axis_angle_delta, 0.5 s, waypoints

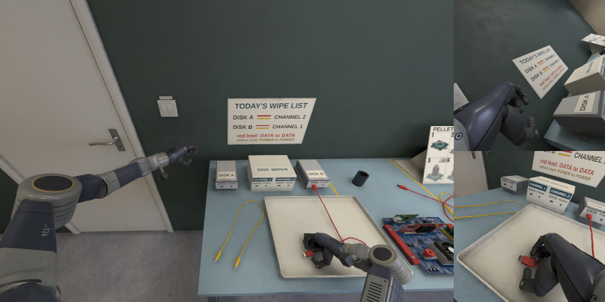R 383 -300 1, -8 42 -91, 98 20 0, 16, tips 17 25 106, 17 68 108, 6 44 74, -10 41 66, -22 40 59. L 738 156 175, 48 -52 -71, -48 51 -71, 15, tips 17 -25 106, 17 -68 107, 6 -43 75, -10 -40 66, -21 -39 60. Base. Head 0 37. Camera 121 0 682, 79 0 -61, 0 -100 0

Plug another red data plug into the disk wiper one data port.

right position: 0.0 0.1 -0.3; rotation: -0.75 0.62 0.20 0.4; gripper: 1.0; thumb: 0.0 0.4 0.0; index: 0.1 -0.5 0.0; middle: 0.0 0.0 0.0; ring: 0.0 0.0 0.0; little: 0.0 0.0 0.0
left position: 0.0 0.0 0.0; rotation: 1.00 0.00 -0.07 0.6; gripper: 1.6; thumb: 0.0 0.0 0.0; index: 0.0 0.0 0.0; middle: 0.0 0.0 0.0; ring: 0.0 0.0 0.1; little: 0.1 0.0 0.0
base: 0.0 0.0 0.0
